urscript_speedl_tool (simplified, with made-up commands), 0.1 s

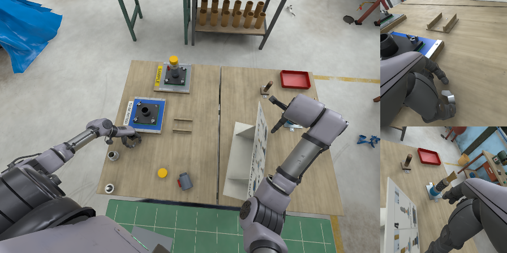R 367 607 252, -4 99 -12, 80 11 59, 96, tips 15 -12 123, 26 105 124, 5 106 125, -16 106 122, -40 102 103. L -312 908 252, 16 90 -41, -76 -15 -63, 25, tips 15 -19 124, 23 -74 125, 5 -44 74, -11 -40 66, -27 -38 59. Base. Camera 924, 0 93 36, 100 0 0

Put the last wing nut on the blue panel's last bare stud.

right: speedl(in_tool([0.000, 0.000, 0.000, 0.00, 0.00, 0.00]), a=5)
right: rq_move(0)
right: set_thumb([0.000, 0.000, 0.000])
right: set_index([0.000, 0.000, 0.000])
right: set_middle([0.000, 0.000, 0.000])
right: set_ring([0.000, 0.000, 0.000])
right: set_little([0.000, 0.000, 0.000])
left: speedl(in_tool([0.001, 0.013, 0.002, 0.00, 0.00, 0.00]), a=5)
left: rq_move(204)
left: set_thumb([0.000, 0.000, 0.000])
left: set_index([0.000, 0.000, 0.000])
left: set_middle([0.000, 0.000, 0.000])
left: set_ring([0.000, 0.000, 0.000])
left: set_little([0.000, 0.000, 0.000])
set_base([0.000, 0.000, 0.00])
